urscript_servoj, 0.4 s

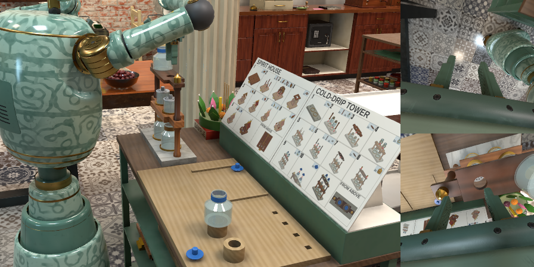R joints 127 40 -102 109 149 -109 130, 427 -162 1148, 1 0 -100, 46 89 1, 58. L joints 92 82 -71 119 143 -129 -120, 372 398 1085, 0 0 -100, -41 -91 0, 41. Torso joints 343. Base. Camera -728 -1352 1520, 69 62 -37, 68 -74 2
servoj([2.2085, 0.6911, -1.7779, 1.9090, 2.5929, -1.8980, 2.2643]) # right
rq_move(122) # right
servoj([1.6070, 1.4325, -1.2393, 2.0807, 2.4973, -2.2514, -2.0932]) # left
rq_move(160) # left
set_torso([0.343])
set_base([0.000, 0.000, 0.0000])

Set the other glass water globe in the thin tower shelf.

servoj([2.2766, 1.0265, -1.8296, 2.1595, 2.6058, -1.9756, 2.2303]) # right
servoj([1.6072, 1.4318, -1.2397, 2.0808, 2.4967, -2.2524, -2.0921]) # left
set_base([0.000, 0.000, -0.0003])
